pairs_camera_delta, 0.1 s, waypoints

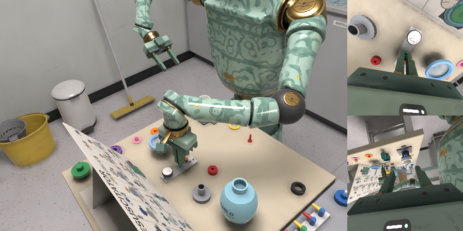R -13 -203 1149, 55 81 -21, 80 -44 40, 54. L 19 136 883, 9 77 64, -74 -38 55, 6. Base. Camera 712, -10 -77 -63

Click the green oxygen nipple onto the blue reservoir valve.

R: position x=+1 y=+0 z=+0 rotation rx=+0.5 ry=+0.0 rz=+0.0 | L: position x=+4 y=-37 z=+7 rotation rx=-0.5 ry=-4.7 rz=-4.2 grip=-2 | base forward=+0 left=-1 turn_left=+0.0
